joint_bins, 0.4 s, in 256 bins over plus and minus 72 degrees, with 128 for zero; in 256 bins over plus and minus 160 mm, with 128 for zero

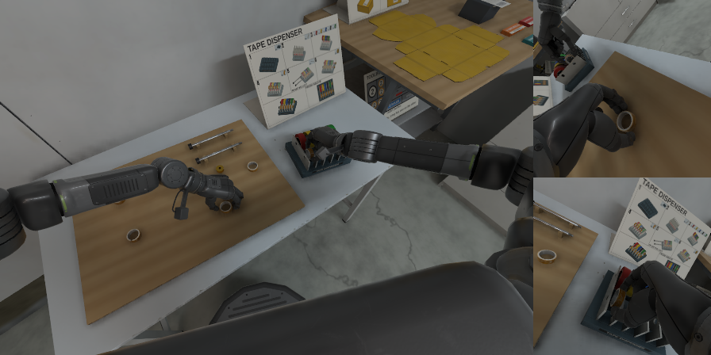R joints 52 60 -83 98 23 -26 69, 510 -269 79, 18 19 -96, 97 12 21, 19, tips 14 24 124, 15 70 125, 6 46 63, -10 43 56, -22 42 51. L joints 67 29 -103 84 100 -34 -49, 408 32 24, 0 0 -100, 1 100 0, 42, tips 15 -18 124, 23 -75 126, 7 -74 125, -10 -40 66, -21 -39 59. Torso joints 349. Base. Head -13 56. Camera 65 -17 678, 53 -12 -84, -22 -97 0

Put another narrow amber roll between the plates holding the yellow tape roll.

126 127 129 126 126 129 129 11 128 128 128 128 128 128 128 128 128 128 128 128 128 128 128 128 128 128 128 128 128 129 76 128 125 128 128 133 127 128 133 128 128 128 128 128 128 128 128 128 128 128 128 128
